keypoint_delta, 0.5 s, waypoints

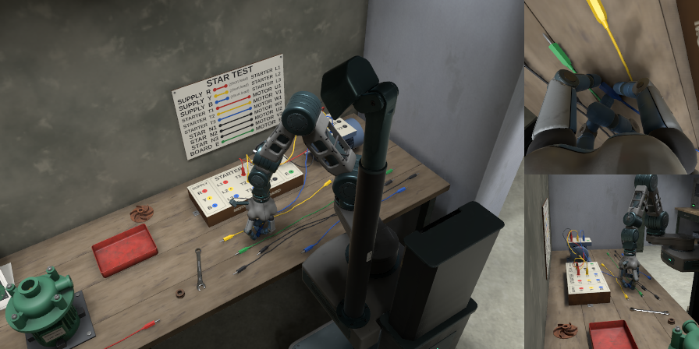R -83 1227 1060, -6 100 -5, 70 7 71, 0, tips 0 -37 158, 18 0 158, 0 -23 98, -8 0 152. Base. Camera 2006, -4 67 74, 100 7 0

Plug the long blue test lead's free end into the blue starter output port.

R499469502503499497503499498t500497500i494500496m500499500r513500492
